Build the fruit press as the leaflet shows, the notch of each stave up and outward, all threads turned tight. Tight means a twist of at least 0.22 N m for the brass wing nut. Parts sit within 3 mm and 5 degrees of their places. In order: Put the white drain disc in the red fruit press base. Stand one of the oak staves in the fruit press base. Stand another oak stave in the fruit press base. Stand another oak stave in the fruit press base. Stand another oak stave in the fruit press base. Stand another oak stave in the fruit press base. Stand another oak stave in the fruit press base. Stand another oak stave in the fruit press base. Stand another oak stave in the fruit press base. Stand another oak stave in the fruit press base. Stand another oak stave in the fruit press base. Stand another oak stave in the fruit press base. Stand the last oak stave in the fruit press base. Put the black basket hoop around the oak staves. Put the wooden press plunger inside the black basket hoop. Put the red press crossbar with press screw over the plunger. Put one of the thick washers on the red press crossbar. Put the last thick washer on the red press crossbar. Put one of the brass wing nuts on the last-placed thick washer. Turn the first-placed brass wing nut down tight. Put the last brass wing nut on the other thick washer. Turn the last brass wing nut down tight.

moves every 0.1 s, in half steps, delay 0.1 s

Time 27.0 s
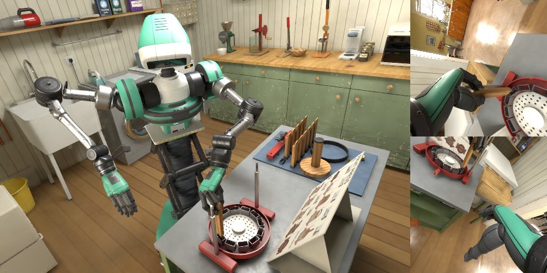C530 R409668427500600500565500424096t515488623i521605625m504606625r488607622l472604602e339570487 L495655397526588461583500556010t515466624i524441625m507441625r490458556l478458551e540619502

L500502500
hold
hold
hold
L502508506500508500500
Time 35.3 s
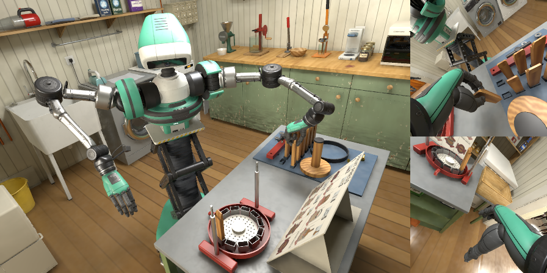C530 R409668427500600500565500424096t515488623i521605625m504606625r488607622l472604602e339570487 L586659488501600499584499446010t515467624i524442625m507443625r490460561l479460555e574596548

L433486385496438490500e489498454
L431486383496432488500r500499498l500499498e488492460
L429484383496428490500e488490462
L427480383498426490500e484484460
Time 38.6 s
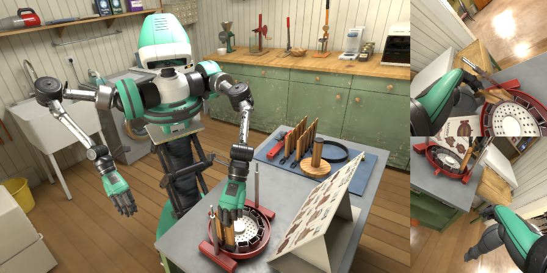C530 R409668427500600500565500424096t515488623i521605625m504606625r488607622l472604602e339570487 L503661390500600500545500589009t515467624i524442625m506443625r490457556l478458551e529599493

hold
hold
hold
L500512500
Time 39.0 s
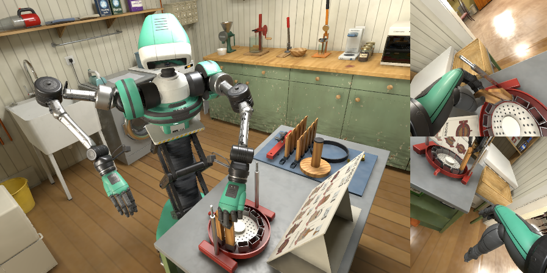C530 R409668427500600500565500424096t515488623i521605625m504606625r488607622l472604602e339570487 L503662390500600500545500589009t515467624i524442625m506443625r490457556l478458551e529599493

L500524500
L500524500
L500516500t500491497i499504498m500505498
Lt500497499i500501499m500502499
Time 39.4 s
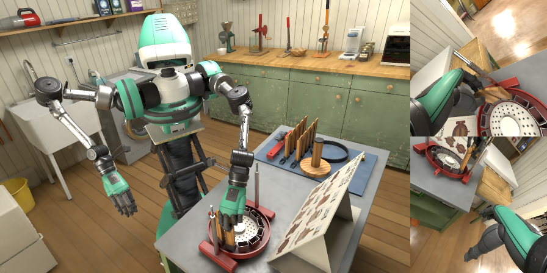C530 R409668427500600500565500424096t515488623i521605625m504606625r488607622l472604602e339570487 L503666390500600500545500589009t515467624i524442625m506443625r490457556l478458551e528601492

Lt500501500i500499500m500499500
Lt500501500i500499500
Lt500502500i500498500m500498500
Lt500502500i500497500m500497500
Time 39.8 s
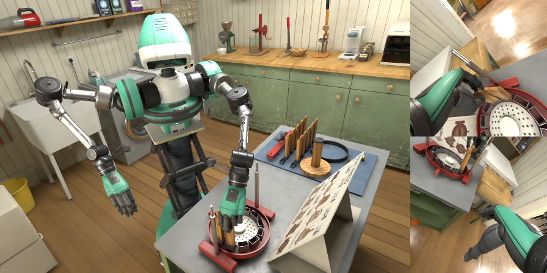C530 R409668427500600500565500424096t515488623i521605625m504606625r488607622l472604602e339570487 L503667390500600500545500589013t515469624i524440625m507441625r490457556l478458551e528602492

Lt500505500i500494500m500493500r500501501l500501501
Lt500503500r500501502
Li500496500r500502506l501502505
Lr500501504l501501504
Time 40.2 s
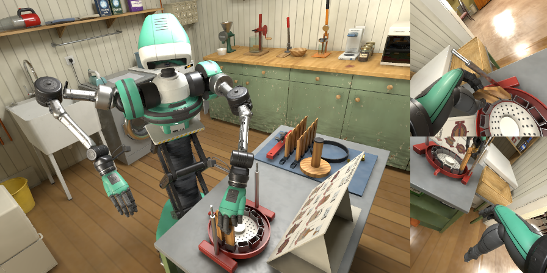C530 R409668427500600500565500424096t515488623i521605625m504606625r488607622l472604602e339570487 L503667390500600500545500589023t515473624i524435625m507435625r490458557l478459552e528602492

Lm500499500l501501506
Lr500502503
L500494500r500502503l501501503
L500472500r500501503l500500502
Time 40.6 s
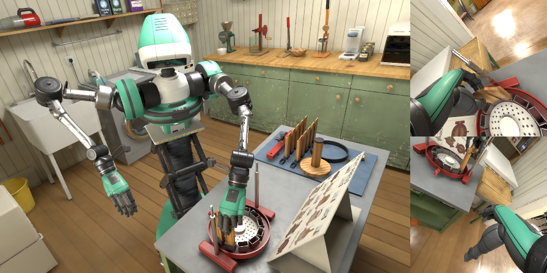C530 R409668427500600500565500424096t515488623i521605625m504606625r488607622l472604602e339570487 L503666390500600500545500589024t515473624i524434625m507434625r490461563l479461558e528602492

L502448502
L508438506r500499502e518458508
L516444516
L540460534
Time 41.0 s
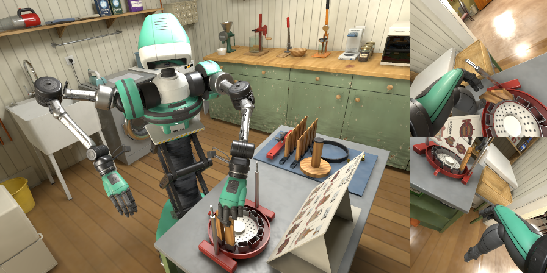C530 R409668427500600500565500424096t515488623i521605625m504606625r488607622l472604602e339570487 L504656391500600500545500589024t515473624i524434625m507434625r490460565l478461560e530596493

L567474551
L589482565e589472561
L599486573e587476573
L603490579502500500500e581488575
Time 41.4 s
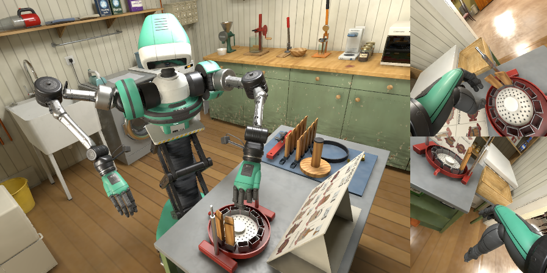C530 R409668427500600500565500424096t515488623i521605625m504606625r488607622l472604602e339570487 L519651402500600500545500589024t515473624i524434625m507434625r490460566l478461560e545589502

L601492581e573494579
L597496583e563494579
L593498587502502500500
L585500595504514500500
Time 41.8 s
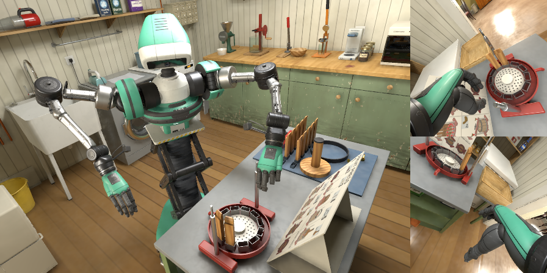C530 R409668427500600500565500424096t515488623i521605625m504606625r488607622l472604602e339570487 L540649419500600500545500589024t515473624i524434625m507434625r490460566l478461560e562587520

L577504603504530500500
L567504609502546500500e535524582
L557506615502556500500e525516576
L545508619502564500500
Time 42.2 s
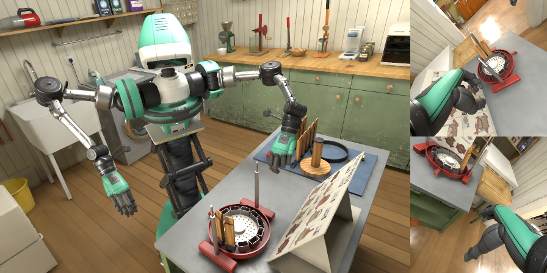C530 R409668427500600501565500424096t515488623i521605625m504606625r488607622l472604602e339570487 L557650445501600501569499572024t515473624i524434625m507434625r490460566l478461560e572591542

L537504622500570500500
L538510624502576500500
L543506619502578502500
L549506617502578502500
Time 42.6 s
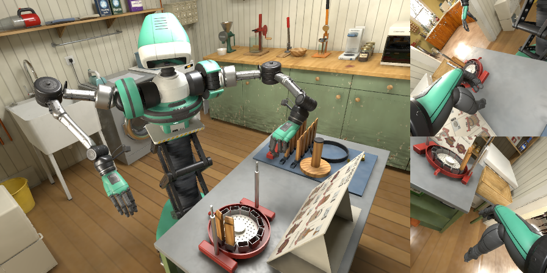C530 R409668427500600500565500424096t515488623i521605625m504606625r488607622l472604602e339570487 L564651467502600499594498533024t515473624i524434625m507434625r490460566l478461560e574594552

L551506617502578502500
L553504617502578500500e502498528
L557502615502574500500e500496534
L557500613504568500500e498500540
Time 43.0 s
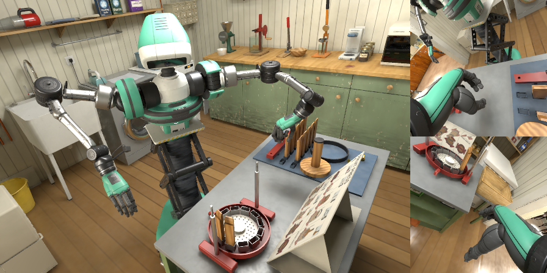C530 R409668427500600500565500424096t515488623i521605625m504606625r488607622l472604602e339570487 L577652495501600498596499472024t515473624i524434625m507434625r490460566l478461560e575595563

L557502611504564500500
L555504603502554500500
L547510589502540500500
L527518554504522500500e498496524
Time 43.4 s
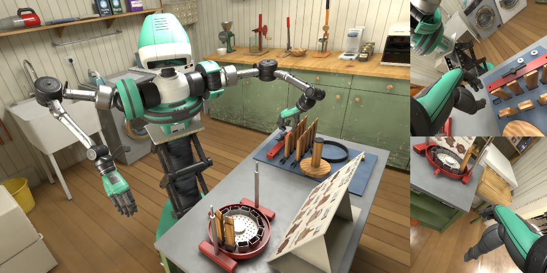C530 R409668427500600500565500424096t515488623i521605625m504606625r488607622l472604602e339570487 L588652514500600498580499440024t515473624i524434625m507434625r490460566l478461560e574596571

L510522520
L502514500502502500500
hold
hold
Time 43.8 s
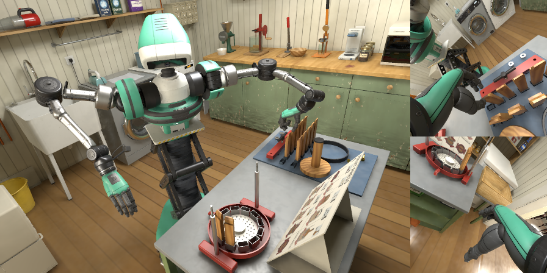C530 R409668427500600500565500424096t515488623i521605625m504606625r488607622l472604602e339570487 L590656519500600500576500435024t515473624i524434625m507434625r490460566l478461560e574596573

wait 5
L500500500
hold
hold
L500526498
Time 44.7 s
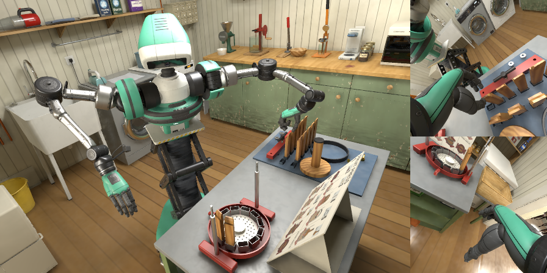C530 R409668427500600500565500424096t515488623i521605625m504606625r488607622l472604602e339570487 L590656519500600500576500435024t515473624i524434625m507434625r490460566l478461560e574596573

L500552496t500498500i500501500m500503500
L500560498t500496500i500504500m500505500
L500550500m500505500
L500530500t500496500i500504500m500505500
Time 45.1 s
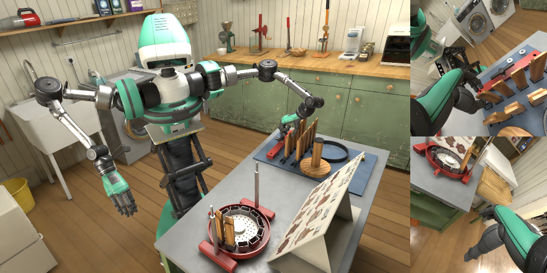C530 R409668427500600500565500424096t515488623i521605625m504606625r488607622l472604602e339570487 L590666518500600500576501435019t515470624i524436625m507437625r490460566l478461560e574597571

L500510500t500497500i500504500m500505500
Lt500497500i500504500m500505500
Lt500501500i500504500m500501500
Li500504500
